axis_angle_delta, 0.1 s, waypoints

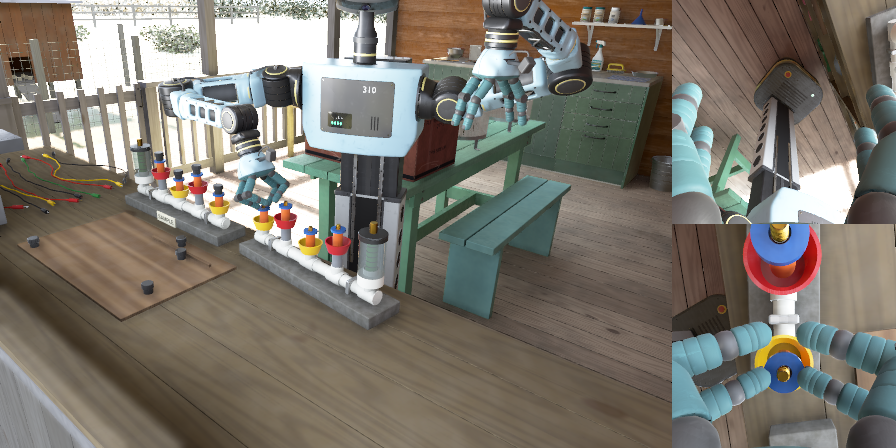R 387 -129 1006, 21 41 -89, 88 -48 -1, 14, tips 19 -15 109, 19 15 109, -19 17 110, -19 -17 110. L 349 340 1254, 0 0 -100, 64 -77 0, 112, tips 19 66 131, 19 -66 131, -19 -66 131, -19 66 131. Base. Camera 1413 355 1465, -88 -27 -40, -31 95 3

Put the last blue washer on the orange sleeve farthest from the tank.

right position: 0.0 0.0 0.0; rotation: -0.41 -0.32 -0.86 0.4; gripper: 3.3; thumb: 0.0 -1.2 0.2; index: 0.0 1.2 0.2; middle: 0.0 -1.5 -1.6; ring: 0.0 1.5 -1.6
left position: 0.0 -0.1 0.0; rotation: -0.08 0.20 -0.98 0.6
base: 0.0 0.0 0.0
